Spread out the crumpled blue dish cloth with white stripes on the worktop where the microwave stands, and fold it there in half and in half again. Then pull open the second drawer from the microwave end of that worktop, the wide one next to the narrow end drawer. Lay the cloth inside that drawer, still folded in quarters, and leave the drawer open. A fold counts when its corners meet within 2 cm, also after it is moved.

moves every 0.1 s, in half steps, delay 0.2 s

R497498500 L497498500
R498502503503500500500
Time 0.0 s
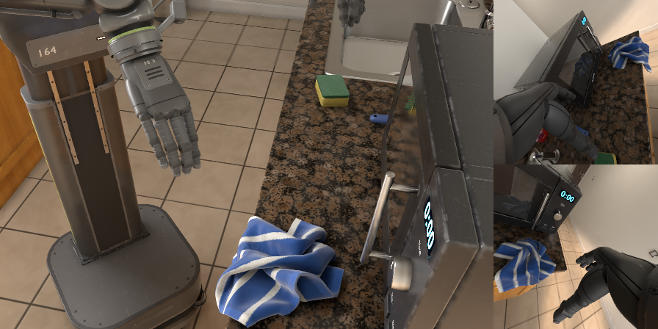C542 R477594372500600500555500416081t513490603i518589604m503590605r489590602l476588586e388542386 L541590467500600500445500584081t513510603i518411604m503411605r489410602l476412586e506558558

R502512517512504497500
R512532540532508492500
R522552572557516487500
R533568606585526481500
R541570638613538480500
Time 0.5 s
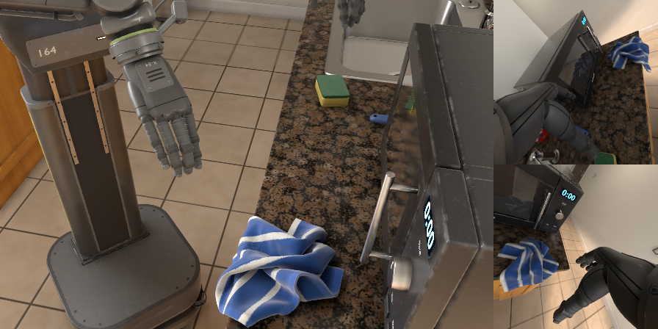C542 R478597375502600509553507415081t513490603i518589604m503590605r489590602l476588586e389545384 L541590467500600500445500584081t513510603i518411604m503411605r489410602l476412586e507558558

R547560666642550483500
R551538679668564491500
R552504675691576504500
R554468651712584523500
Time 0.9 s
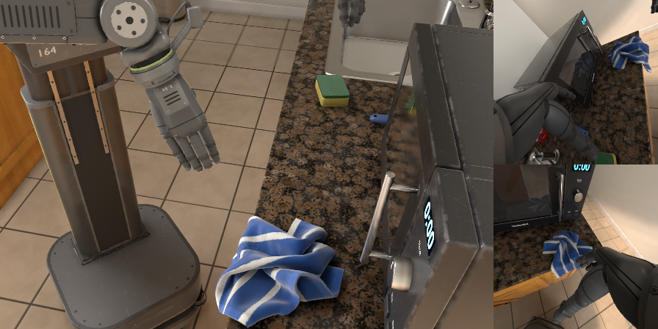C542 R484606394516583554541544420081t513490603i518589604m503590605r489590602l476588586e392555380 L541590467500600500445500584081t513510603i518411604m503411605r489410602l476412586e507558558

R553438604730588543500
R550420543746586561500
R543412468760586575500
R527428396771584586500
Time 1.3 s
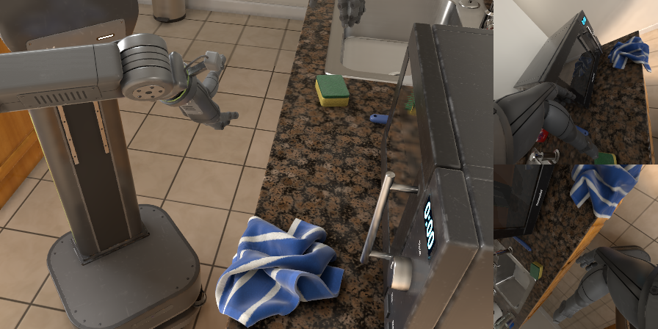C542 R496600423552490585510599506081t513490603i518589604m503590605r489590602l476588586e394586377 L541590467500600500445500584081t513510603i518411604m503411605r489410602l476412586e506558558

R501472345776576597500
R472534327775560602500
R445594341767544598500
R424636378751530590500
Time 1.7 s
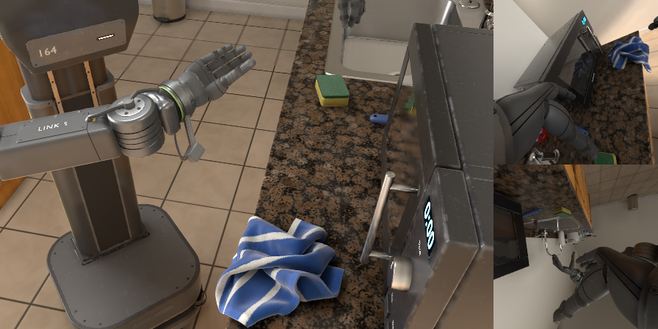C542 R502588406591459497508510599081t513490603i518589604m503590605r489590602l476588586e383612380 L541590467500600500445500584081t513510603i518411604m503411605r489410602l476412586e506558558

R412654422730520581500
R406650463703514570500
R409632499672510561500
R417608518639506550500
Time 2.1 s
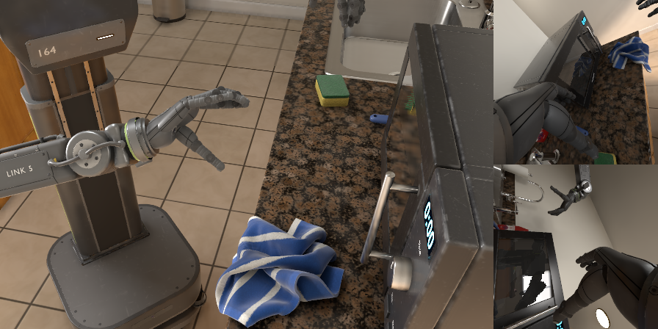C542 R492609386590536475543418537081t513490603i518589604m503590605r489590602l476588586e368629388 L541590467500600500445500584081t513510603i518411604m503411605r489410602l476412586e506558558

R432580525605504538500
R451552523571502526500
R470528515542502515500
hold
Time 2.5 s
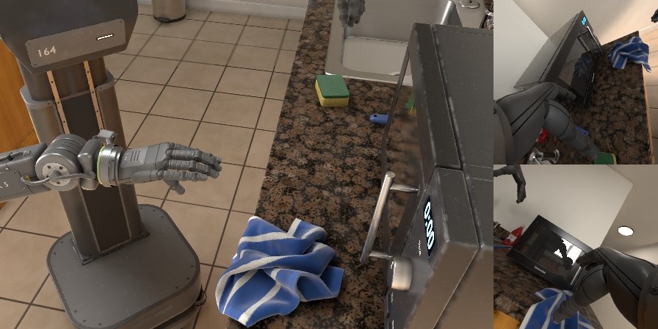C542 R479627388575565512565429474081t513490603i518589604m503590605r489590602l476588586e358635393 L541590467500600500445500584081t513510603i518411604m503411605r489410602l476412586e507558558

hold
hold
hold
hold
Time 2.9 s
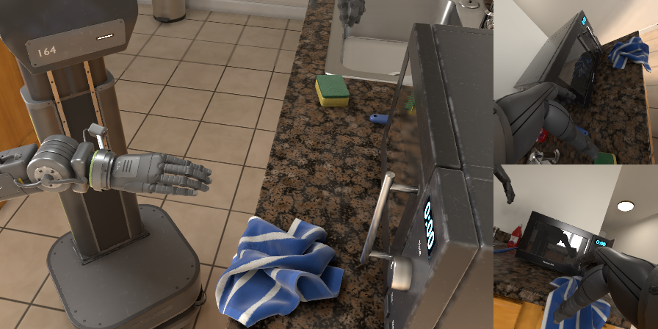C542 R477630390572566520568436465081t513490603i518589604m503590605r489590602l476588586e357635394 L541590467500600500445500584081t513510603i518411604m503411605r489410602l476412586e507558558

hold
hold
R496498502
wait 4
R497506500e500510503 L496506502e500508500
R497520500e500524503 L496520502e500522500
R497538500e500540503 L496538502e500538500
R497556500e500552503 L497556500e500550500
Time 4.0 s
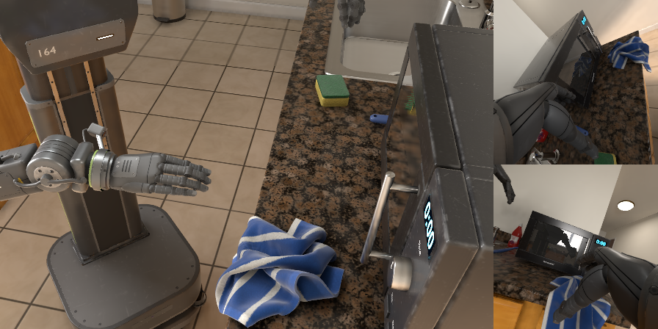C542 R477630390572566520568436465081t513490603i518589604m503590605r489590602l476588586e357635394 L541591467500600500445500584081t513510603i518411604m503411605r489410602l476412586e507558558

R497564500e499558502 L497562500e500556500
R497566500e499560502 L497564500e500560500
R497562500e500560500 L497562500e501560498
R496558502e500560500 L497560500e501560498
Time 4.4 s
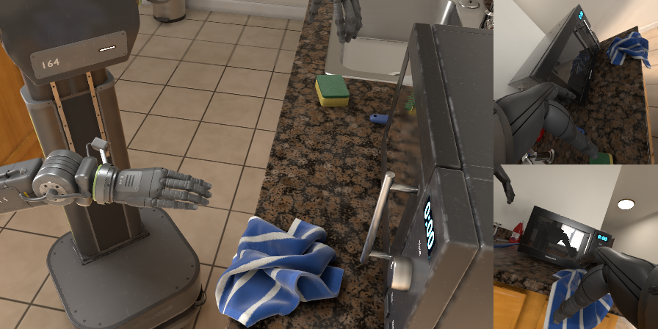C542 R477640390572566520568436465081t513490603i518589604m503590605r489590602l476588586e357645395 L541601467500600500445500584081t513510603i518411604m503411605r489410602l476412586e506567558

R496550502e501558498 L497552500e501560498
R497536500e502548497 L497536500e502552497
Re502530497 Le502534497
hold
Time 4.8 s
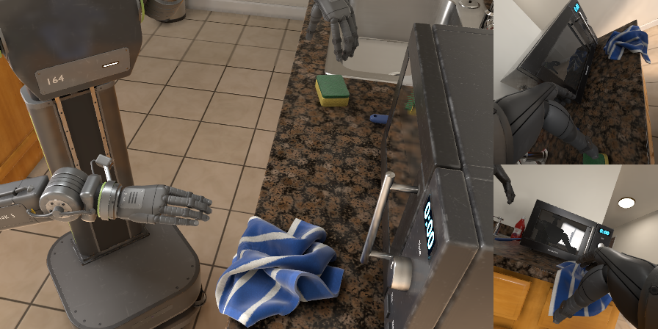C542 R476648390572566520568436465081t513490603i518589604m503590605r489590602l476588586e357652395 L541609467500600500445500584081t513510603i518411604m503411605r489410602l476412586e506574558

hold
L496500502
hold
hold
L497500500
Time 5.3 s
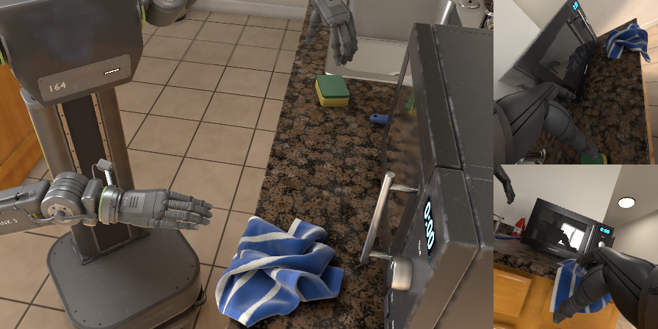C542 R476649390572566520568436465081t513490603i518589604m503590605r489590602l476588586e357656395 L541610467500600500445500584081t513510603i518411604m503411605r489410602l476412586e507578558

L501508496498498503500e511516496
L506524487494494508500e524538489
L511544468490490515500e543566478
L511562445488486521500e560590461
L506576413488486524500e576604430
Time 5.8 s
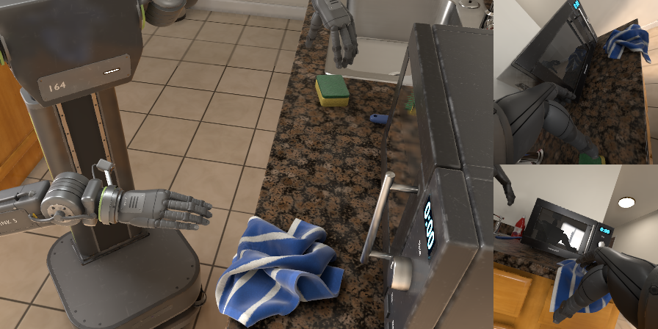C542 R476649390572566520568436465081t513490603i518589604m503590605r489590602l476588586e357656395 L542613465496600497443500582081t513510603i518411604m503411605r489410602l476412586e509582557

L491582377491488524500
Re501500498 L471578344496492517500e587598362
L450566319500496510500e582576333
L432544307502500497500e567544313
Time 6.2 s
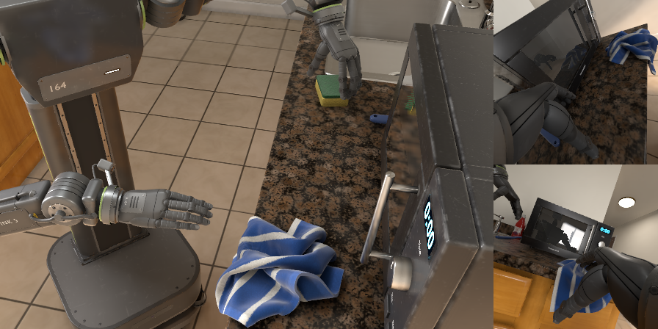C542 R477649390572566520568436465081t513490603i518589604m503590605r489590602l476588586e357656395 L542626449483598492438496578081t513510603i518411604m503411605r489410602l476412586e522599544

L419520307505502484500e551508305
L415500324506502474500e531480310
Re500500500 L421484349503500467500e512458331
L432476379500500464500e499450361
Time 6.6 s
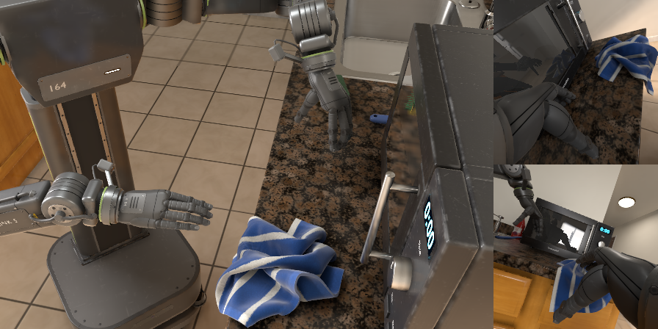C542 R476650390572566520568436465081t513490603i518589604m503590605r489590602l476588586e357655395 L532632420486599494438496578081t513510603i518411604m503410605r489410602l476412586e531603515

L449476413498500470500e493458397
R498498503 L467482448498500480500e493470438
L482488475499500489500
hold
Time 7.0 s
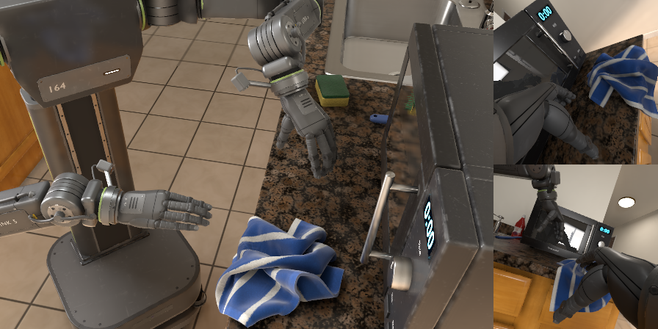C542 R476650390572566520568436465081t513490603i518589604m503590605r489590602l476588586e357656395 L524629404501600495438504578081t513510603i518411604m503410605r489410602l476412586e531598499

hold
L497498500498500499500
hold
L499500502
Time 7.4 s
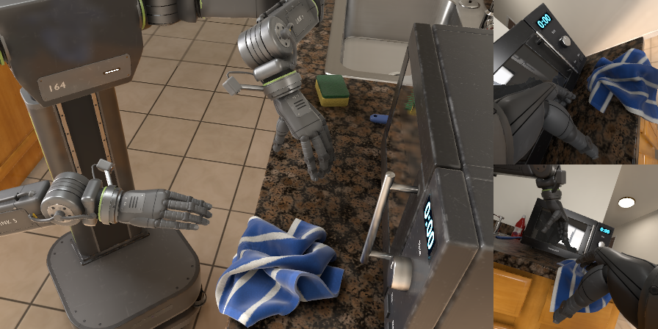C542 R476649390572566520568436465081t513490603i518589604m503590605r489590602l476588586e357656395 L523628402504600495438507578081t513510603i518411604m503410605r489410602l476412586e531596495

Re498488486
Re490462464
Re485436445
Re486420438
Re489416440
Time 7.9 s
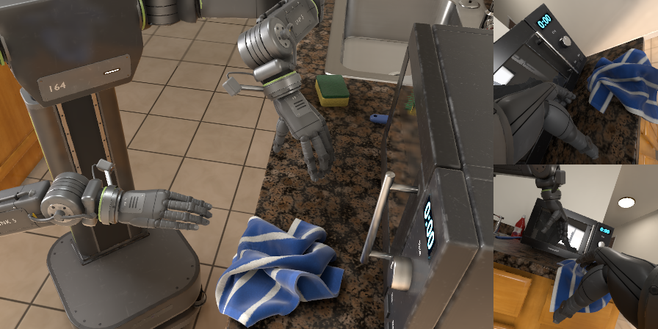C542 R476649390572566520568436465081t513490603i518589604m503590605r489590602l476588586e356651391 L523628402504600494438507578081t513510603i518411604m503410605r489410602l476412586e531596495

Re494418447
Re499422453
Re502424458
Re506428464
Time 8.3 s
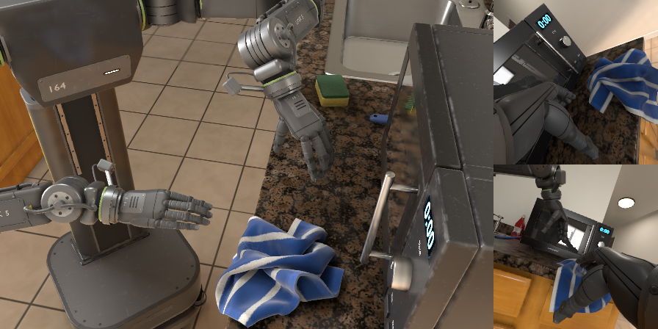C542 R476649390573566519568435465081t513490603i518589604m503590605r489590602l476588586e354639383 L523628402504600494438507578081t513510603i518411604m503410605r489410602l476412586e531596495

Re511430468
R499500502t500502501i500498501m500498500r500498500l500499501e512436472 Lt500498501i500502501m500502500r500502500l500501501
R502508501509508495500t500507501i500493501m500492500r500492500l500494503e510480490 L499504494t500493501i500507501m500508500r500508500l500505503
R506516502519518489500t500511501i500488501m500488500r500488500l500491504 L501512486502498501500t500489501i500512501m500512500r500512500l500509504e497492482
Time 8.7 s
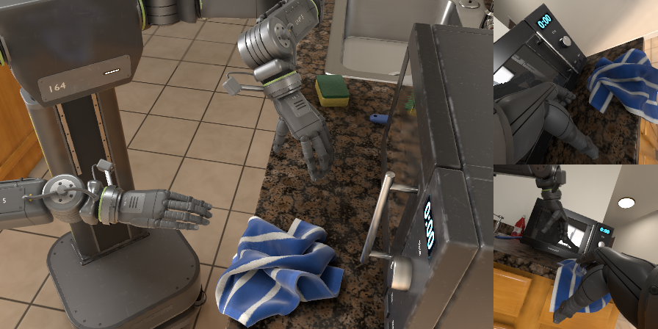C542 R476650390572566519568436465081t513490603i518589604m503590605r489590602l476588586e355629377 L523628402504600494438507578081t513510603i518411604m503411605r489410602l476412586e531596495

R509524505525526484500t500512500i500488500m500488500r500488500 L503518477t500488500i500512500m500512500r500512500l501509504e494490472
R512526504531530481500t500512500i500489500m500488500r500488500l501494503 L503520474502496501500t500488500i500511500m500512500r500512500l501508503e494488472
R512528504532532479500t500503500i500499500m500499500r500494500l501494502 L503520474502496501500t500488500i500511500m500512500r500512500l500509502e494490475
R510528503532534479500t501518499i500491500m500494500r500494500l500492502 L504518475502496501500t500486500i500512500m500512500r500512500l500512501e492488471
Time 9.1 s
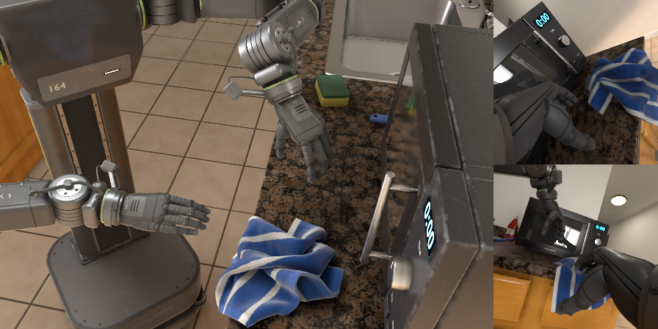C542 R477651390576562519563436456065t513500605i518577605m503578605r490578602l476580589e356632378 L523630401504600495438506578065t513500605i518423605m503422605r490422602l477420590e530595493

R511528506532534479500t500504500i500496500m500496500r500497500l500494501 L504520475t500487500i500511500m500512500r500512500l500513500e492490471
R511528506532534479500 L504518475502498501500t500496500i500502500m500501500r500505500l500506500e492492471
R511528506532534479500m500498500 L504518475502498501500t501483496i500508498m500505499r500505500l500505500
R512528504532534479500 L503518477502496501500t500499500i500503500m500503500
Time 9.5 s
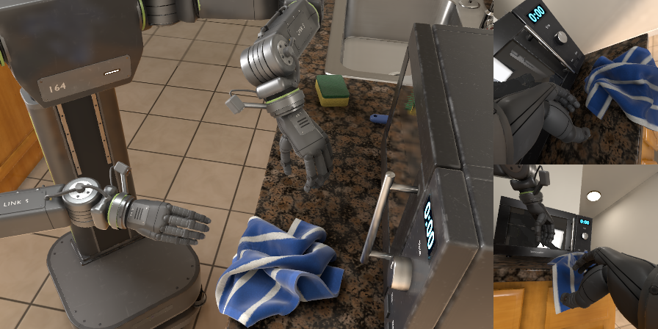C542 R480656391586549514545440434044t513513604i518568606m503570605r490570602l477571592e358649389 L524634396503600497436505577032t513483605i518438606m503438605r490438602l477436592e529593488

R511528506532534479500m500499500 L503518477502496501500t500492498i500506499m500504499r500502500
R511528506532534479500 L502518476t502482494i500512497m500507498
R511528506532534479500 L503520474502498501500t500503501i500499500m500501500
R511526506532534479500 L503520474502498501500
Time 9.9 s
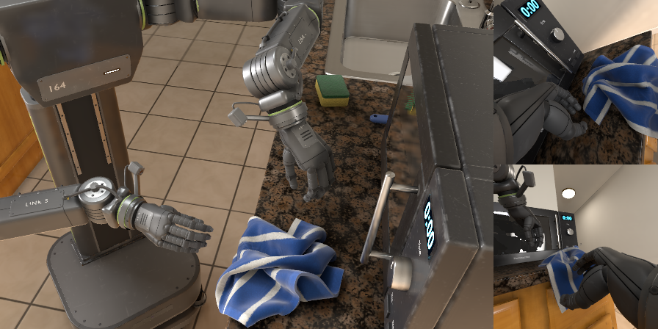C542 R482660391592539507528448419047t513510604i518569606m503569605r490570602l477571592e361658397 L525636392502600498435503576023t513477604i518442605m503441605r490441602l477439592e528593485

R512526507533534481500e542546569 L502520476503496502500i500493502
R512526507533534481500e546540567 L503518477
R512526507532534479500e549534567 L502516478
R512528507532534479500 L502514481502498501500
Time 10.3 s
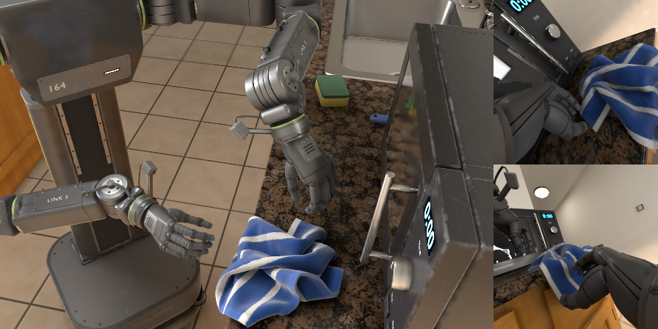C542 R484664391596528494505463407047t513510604i518569606m503569605r490570602l477571592e368669411 L526640388501600499434501575024t513478604i518442605m503442605r490441602l477439592e527595480

R514528508532534479500 L500510487
R515528507532534479500
R515528507532534479500
R515526507531532481500
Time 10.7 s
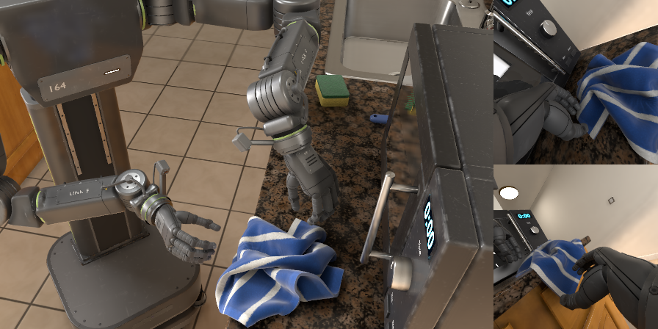C542 R487668392596519481485481403047t513510604i518569606m503569605r490570602l477571592e375673422 L526642385500600500433500574025t513479605i518442605m503442605r490441602l477439592e526596477

R511520506524524486500
hold
hold
R497500500
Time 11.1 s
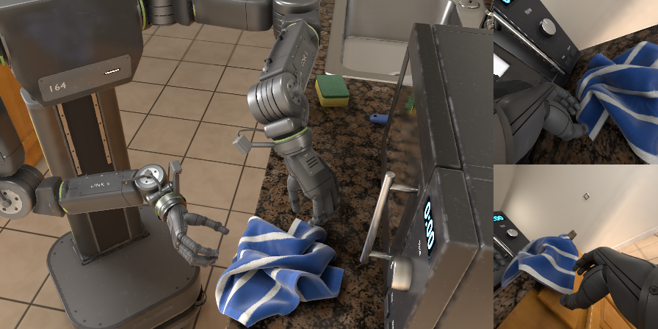C542 R489672392594514469469498405047t513510604i518569606m503569605r490570602l477571592e382674430 L526643385500600500433500574025t513479605i518442605m503442605r490441602l477439592e526596477

hold
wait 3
L496496502
hold
hold
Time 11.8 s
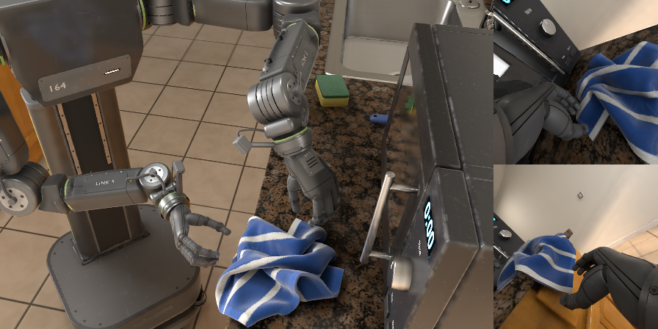C542 R489672392593514467467499406047t513510604i518569606m503569605r490570602l477571592e382674431 L526643385500600500433500574025t513479605i518442605m503442605r490441602l477439592e526596477

hold
hold
R502502497489508504500t500505500i500495500m500495500r500495500l500496500 L497506500
R505504494478516511500 L497512500
R509506492470524515500t500505500i500495500m500495500r500495500l500496500e544490499 L497520500
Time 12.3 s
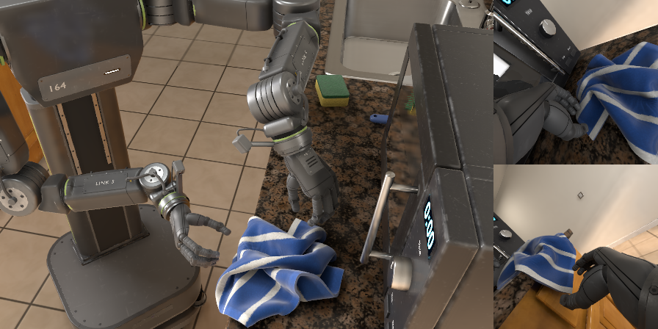C542 R489673392593514466466498406045t513510604i518568606m503568605r490569602l477570592e383674431 L526642385500600500433500574025t513479605i518442605m503442605r490441602l477439592e526596477

R512506492468524515500t500503500m500499500r500497500l500497500e549484490 L497522500
R513502490473520512500t501513498i500493499m500496499e546482481 L497526500
R514500488481514508500t500502500i500498500m500499500e540480478 L497528500
R517500488489508504500t499499500i500501500e533482478 L497530500
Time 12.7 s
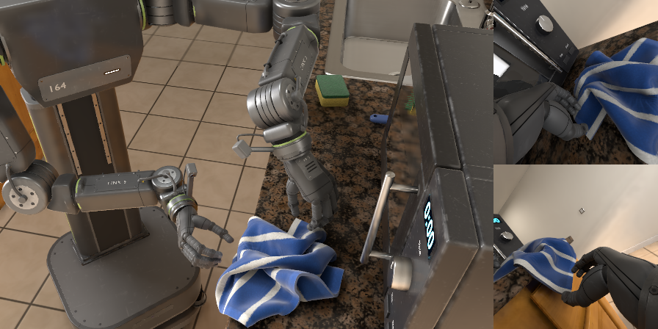C542 R491674391588515455457483411035t513515604i518563606m503563605r490564602l477565592e388673431 L526645385500600500433500574025t513479605i518442605m503442605r490441602l477439592e526597477

R517498488e530482478 L497528500
R520498491e529482480 L498526499
R522498492e529482482 L497524500
R525498494t500499500e532480485 L497518500
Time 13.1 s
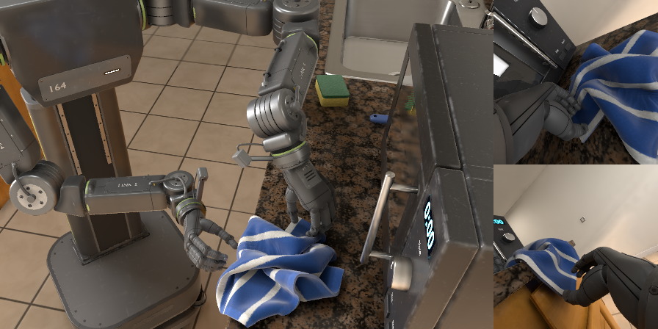C542 R494674389585514450454476415033t513517604i518562605m503562605r490563602l477565592e393671427 L526650385500600500433500574025t513479605i518442605m503442605r490441602l477439592e526599477

R529498495e534480486
R531500497e537478489 Lt500501500
R531500497e536480490
R523500500e528484494 Lm500499501
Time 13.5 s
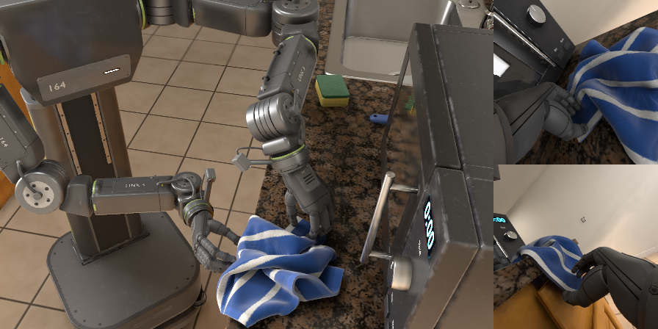C542 R499674388585513450453476415034t512516604i518563605m503562605r490563602l477565592e399667425 L526651385500600499433501574025t513479604i518442605m503442605r490441602l477439592e526600477

R513498500 Li500499501
hold
hold
hold
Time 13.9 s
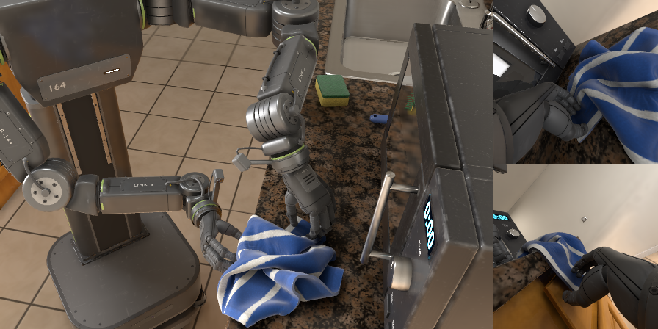C542 R502674388585514449453476415034t512516604i518563605m503562605r490563602l477565592e402665424 L526651384500600499433501574025t513480604i518442605m503442605r490441602l477439592e526600477

hold
Li500498500
R498500499 Lm500498500
R500500497
Li501498501
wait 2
Rt500502500i500497500m500497500r500497500l500499500 Lt500498501i500501501m500501501r500503500l500503500
R500500497t500505500i500495500m500495500r500495500l500496500e505494491 Lt500496500i500504500m500504500r500505500l500505500
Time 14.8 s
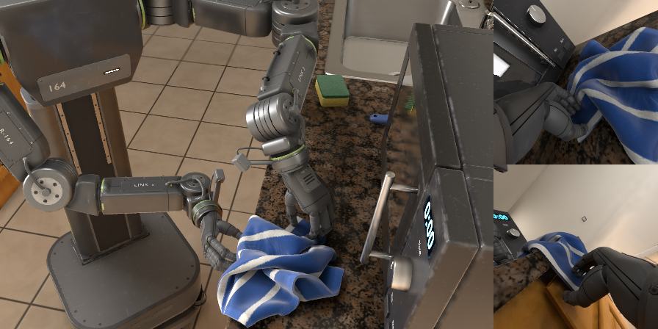C542 R502674387585514450454476415034t512516604i518563605m503562605r490563602l477565592e403665424 L526651385500600499433501574026t513480604i518442605m503441605r490441602l477439592e526600477

R501500496i500495500m500495500r500495500e506490487 Lt500495500i500505500m500505500r500505500l500505500
Rt500504500i500495500m500495500r500495500l500496500e508488483 L499510502t500494500i500506500m500505500r500505500l500505500
R501500496t500504500i500495500m500495500r500495500l500496500 L498508503t500495500m500505500r500505500l500505500
R501498496i500495500m500495500r500495500l500495500e507490485 Lt500495500i500499500m500505500r500505500l500505500
Rt500504500i500494500m500495500r500495500l500495500 Lt500494500i500499500m500505500r500505500l500505500
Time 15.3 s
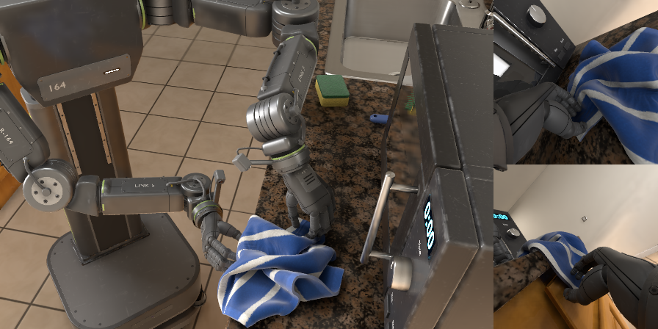C542 R502674387585514450454476415024t512521604i518557605m504557605r490558602l477561592e403664422 L526651384500600499433501574018t513476605i518445605m503446605r490446602l477445592e526600476

Rt500504500i500494500m500495500r500495500l500494500 Lt500494500m500505500r500505500l500505500
Ri500494500m500495500r500495500l500494500 L497508500t500494500m500505500r500506500l500505500
Rt501504500i500494500m500495500r500494500l500494500 Lt500494500m500506500r500506500l500505500
Rt501504500i500494500m500495500r500494500l500494500 Lt500493500m500506500r500506500l500505500
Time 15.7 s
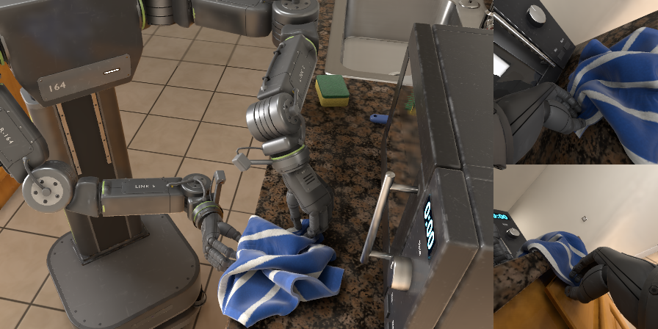C542 R502674387585514450454476415013t512525604i518551606m504551605r490551602l477555592e404663420 L526651384500600499433501574009t513470605i518445605m504451606r490453602l476451592e526600477

Rt500504500i500494499m500494499r500494500l500494500 Lt500492499m500507499r500506500l501506500
Rt500504500i500493498m500494499r500494500l500494500 Lt501488496i500505499m500504498r500499499l501499500
Rt500505500i500494498m500495500r500494500l501494500 Lt503470487i500514496m501510495r500499499l501500500
Rt500506500m500495500l501495499 L499508502t506457474i499521491m501514492
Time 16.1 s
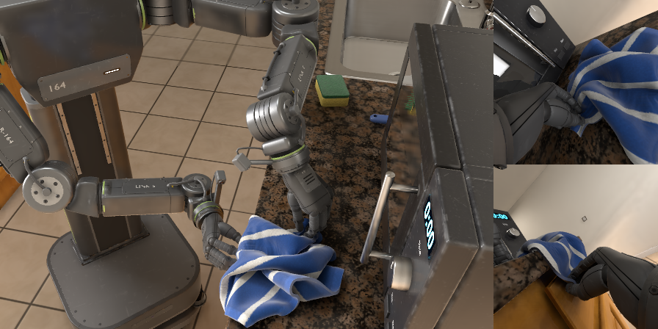C542 R503674387585514450454476415003t513529604i518544606m504544605r490544603l476547592e404662420 L526651384500600499433501574003t513466606i517447605m503454607r489460603l476457592e526600476

Rt500504500i500497499m500498500 Lt506456470i499522490m501516492
Rt502517494i499491497m500495497 Lt506457471i497521490
Rt503525490i498487495m501493496
R500500500
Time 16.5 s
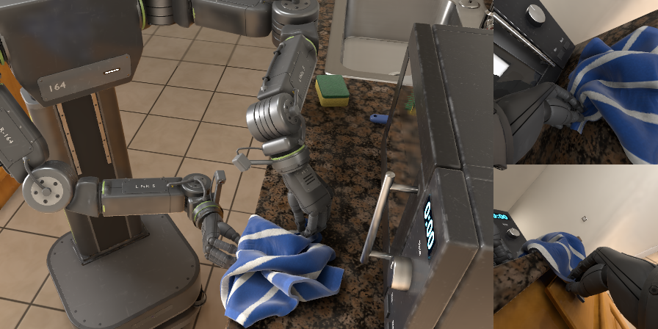C542 R502674387585514450454476415000t512530606i519543606m503541606r490539603l477540591e404662420 L526651384500600500433500574000t513461605i519451605m504454606r489459602l477457592e526600476

Rt503524490i497487494m501492496
Rt503525489m500491496
R492498501499498502500t503526488i497486493 L499500504498500499500
R478496503498492506500t503527487i497485493m502491495 L499488507
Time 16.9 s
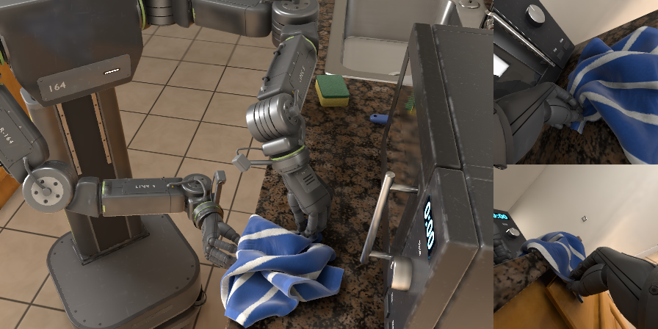C542 R503674387585514450454476415000t512532605i519541605m503541606r490538603l477540591e404662420 L526651384500600500433500574000t513461605i519451605m503454606r489459602l477457592e526600476

R463492501497486510500t503528487e439522480 L498474512495502496500
R454486497496480515500i497484492e422528479 L496460515495502496500
R453480491493474518500t505532484i498481491m503490495e413526477 L492450519494504495500
R457474486489468520500t506535480i497479489m503489494e414516467 L491448521494504495500
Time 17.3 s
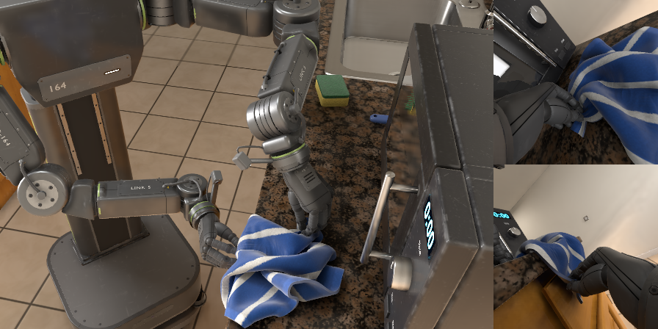C542 R500674387587517453458474413000t512532605i517542605m502540606r490538603l477540591e397665418 L526650385501600498433502574000t513461605i519451605m503454606r489459602l477457592e526599478

R464468481485464522500t506538477i496477488m503488493 L489450520494504495500
R468464479481462521500t507541473i496476486m503487492 L491456518495504496500
R473462479479460519500t507542471i496475485 L488460518495504496500e505482519
R475460480479458519500m502486491 L488464518e503480515
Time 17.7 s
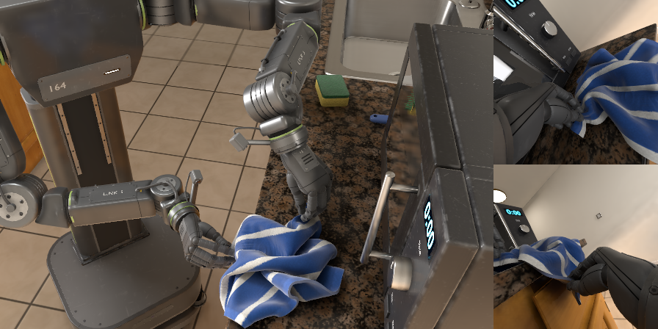C542 R494670385591525467477465409000t512533605i518541605m503540606r490538603l477540591e384667411 L525642388504600495435506576000t513461605i519451605m503454606r489459602l477457592e528596483

R478458483479458519500 L487466520497504498500
R480456484478456518500 L484466520497504498500
R481456482478458518500 L484466523497504498500
R483456483478458518500 L483464525497504498500
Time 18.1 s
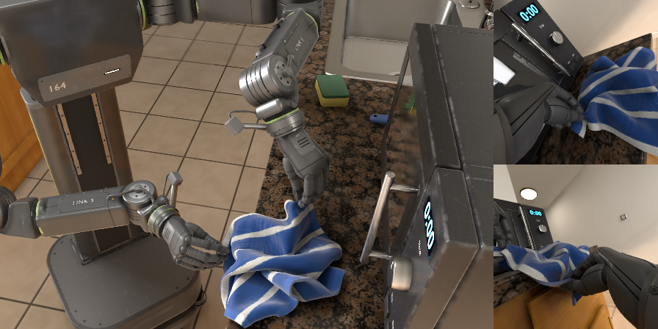C542 R491664382593532484501454411000t512533605i518542605m503540606r490538603l477540591e374661400 L524637391505600493436509577000t513461605i519451605m503454606r489459602l477457592e529594486

R483456483478458518500 L482464526498504496500
R484454485478456518500t507541472e462418429 L480464528498504496500
R485452483477456520500 L480464528497506498500e501474524
R485450483477458520500 L479464529497506498500e500468526
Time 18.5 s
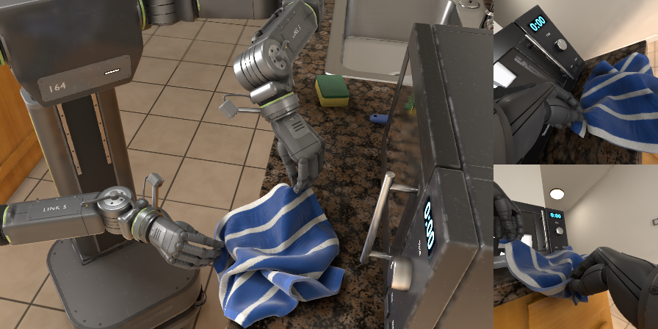C542 R488659380592539499522446419000t513534605i518542605m503540606r490538603l477540591e368654392 L522632394506599491438511578000t513461605i519451605m503454606r489459602l477457592e529592489

R484448482478458521500 L479464532497506498500e499464527
R484446482479458519500 L475460534497506498500e499466530
R485440480479458519500 L476458537497506498500e498466532
R485436480478458521500 L473456540497506498500e498470534
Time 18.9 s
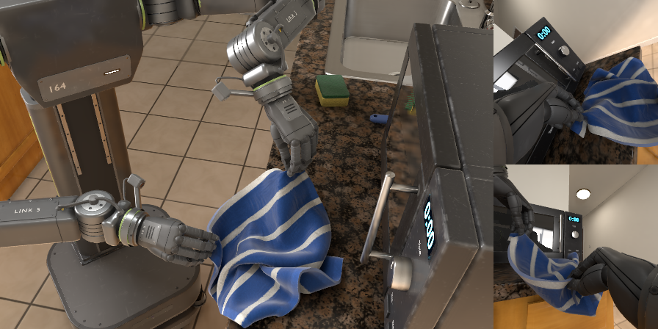C542 R486652378586549514545440433000t513534605i518542605m503540606r490538603l477540591e364639381 L519627398508599489441513579000t513461605i519451605m503454606r489459602l477457592e529588493

R483426479480460522500 L471452543497508498500e499472540
R483416476481466523500 L468448549495508496500e497468546
R481408472483474522500 L464444551495510496500e494466546
R481404472484484520500 L462444551495510496500e491462547
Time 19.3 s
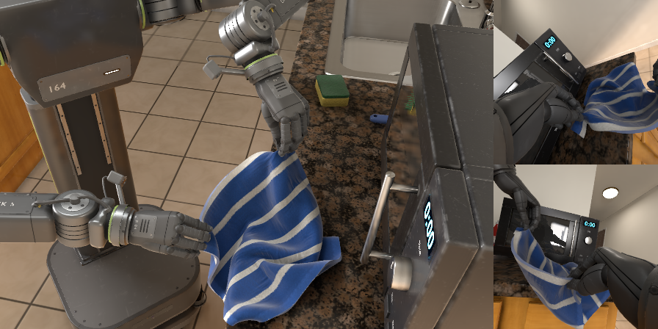C542 R484642375574562527566440455000t513534605i518542605m503539606r490538603l477540591e363615373 L515619404509599487444516581000t513460605i519451605m503454606r489459602l477457592e529582500

R484404472481492518500 L458444549494510498500e489466540
R487404472478498515500 L457448545496508499500e490468535
R491404473472502513500 L455450541496508499500e488468531
R493404474468504511500 L453452537497508498500e484462526
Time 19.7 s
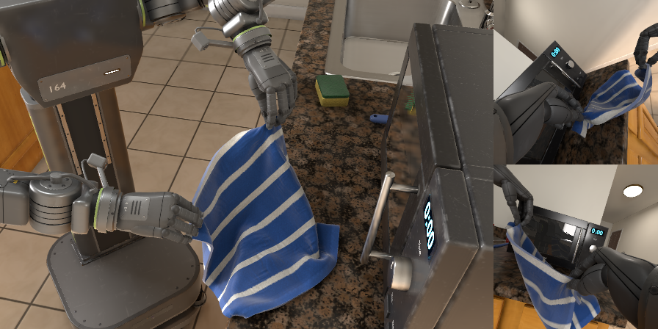C542 R481628371564571527576444467000t513534605i518542605m503539606r490538603l477540591e363592372 L509610412510598483449520583000t513460605i519451605m503454606r489459602l477457592e527576508

R494404472464508510500 L449454531497510498500e481458523
R496404473459510506500 L448458527497510498500e481458518
R498404473456512503500 L446462526497508498500e482462513
R502404476455514502500 L447466522497508498500e481462511
